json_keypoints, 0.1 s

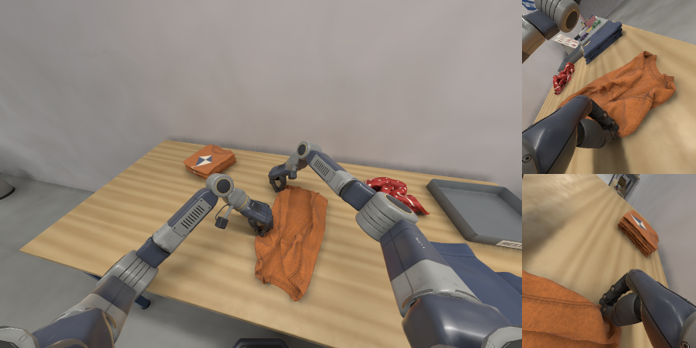R 667 -75 835, -3 -6 -100, 42 90 -7, 0, tips 15 37 125, 24 48 125, 7 49 126, -10 40 61, -21 40 55. L 453 -3 837, 0 -6 -100, 12 99 -6, 0, tips 15 -40 125, 25 -48 125, 6 -50 125, -10 -40 60, -21 -40 55. Base. Head 0 40. Camera 118 0 1387, 76 0 -65, 0 -100 0
{"right": {"points": [669.8, -66.8, 954.9, 662.5, -83.6, 835.9, 670.9, -65.5, 834.5], "thumb": [15.5, 36.7, 124.8], "index": [24.3, 47.9, 125.0], "middle": [6.8, 49.1, 126.0], "ring": [-9.5, 40.0, 60.8], "little": [-20.8, 39.7, 54.8]}, "left": {"points": [453.5, 4.0, 957.1, 454.1, 7.2, 836.7, 451.8, -12.6, 837.8], "thumb": [14.8, -40.2, 125.3], "index": [24.8, -48.1, 125.0], "middle": [6.0, -49.8, 124.8], "ring": [-9.7, -40.3, 60.4], "little": [-21.2, -39.9, 55.1]}, "base": [0.0, 0.0, 0.000], "head": [-0.001, 0.701]}

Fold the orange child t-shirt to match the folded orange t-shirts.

{"right": {"points": [668.4, -69.5, 955.2, 662.0, -84.2, 835.8, 670.4, -66.1, 834.8], "thumb": [20.6, 79.4, 100.2], "index": [16.5, 28.5, 114.5], "middle": [2.7, 27.6, 111.3], "ring": [-9.6, 40.0, 58.6], "little": [-20.6, 39.4, 53.4]}, "left": {"points": [454.0, 3.8, 956.5, 454.1, 7.4, 836.2, 451.8, -12.6, 837.2], "thumb": [20.6, -83.8, 99.7], "index": [16.1, -28.0, 114.3], "middle": [3.9, -30.9, 113.1], "ring": [-9.7, -40.3, 58.3], "little": [-21.2, -40.9, 53.1]}}
